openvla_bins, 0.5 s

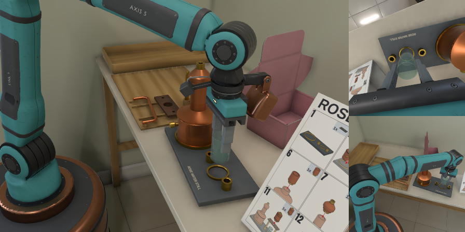R 107 58 756, -2 87 49, -27 -48 84, 43. Camera 531, 2 -87 -49

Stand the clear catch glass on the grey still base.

127 133 131 128 129 129 91
